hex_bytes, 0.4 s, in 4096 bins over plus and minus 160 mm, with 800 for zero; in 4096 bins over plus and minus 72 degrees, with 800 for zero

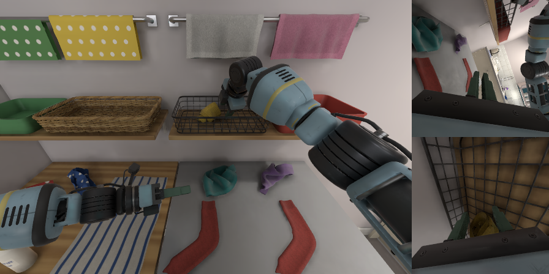R 78 245 601, -16 79 60, 22 62 -76, 53. L -58 369 304, 92 17 34, 34 -79 -52, 8. Base. Head 0 32. Camera 609, 0 53 85, 100 0 0

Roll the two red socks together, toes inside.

80C742689800800800851800800800800800800EB3800800800800800
